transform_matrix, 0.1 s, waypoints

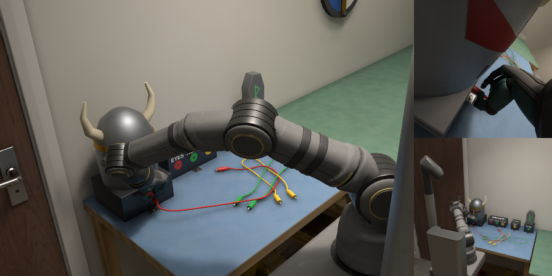R 555 172 41, 26 0 -97, 0 -100 0, 4, tips 13 27 90, 15 50 92, 5 37 52. Base. Camera -240 670 655, 68 -59 -44, -68 -73 -7
matrix: 0.966 -0.003 0.260 0.555 -0.001 -1.000 -0.004 0.172 0.260 0.004 -0.966 0.041; gripper: 0.004; thumb: 0.013 0.027 0.090; index: 0.015 0.050 0.092; middle: 0.005 0.037 0.052
base: 0.000 0.000 0.000

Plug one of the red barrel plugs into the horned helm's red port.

matrix: 0.941 0.154 0.301 0.549 0.147 -0.988 0.046 0.151 0.304 0.001 -0.953 0.061; gripper: 0.013; thumb: 0.013 0.021 0.091; index: 0.014 0.058 0.092; middle: 0.005 0.037 0.057
base: 0.000 0.000 -0.001
